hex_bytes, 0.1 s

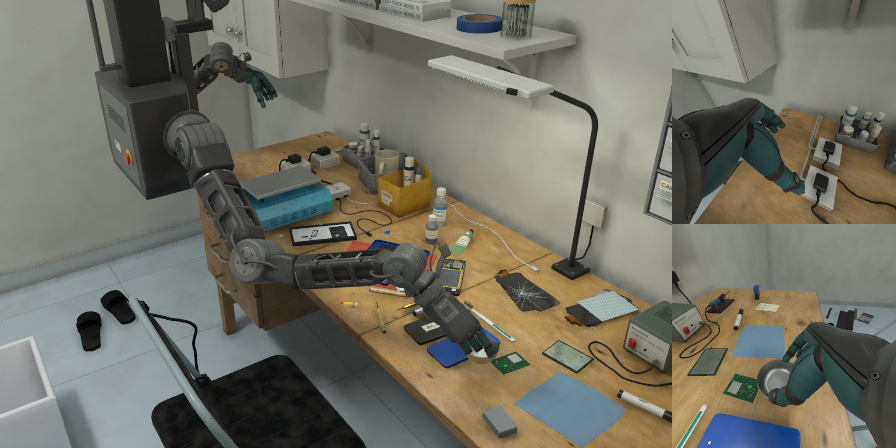R 264 839 1026, 49 85 22, 40 1 -92, 33, tips 15 13 125, 15 79 126, 6 44 67, -10 42 59. L -249 675 2132, 46 88 -12, -25 0 -97, 89, tips 15 5 125, 21 -99 126, 4 -99 125, -13 -100 122. Camera 929, -1 48 88, 100 3 0

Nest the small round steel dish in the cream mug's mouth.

89171378C8348017C2D058008008007FF7F37FA800800800800800800800800800800800800125800800800800800800800800800800800800
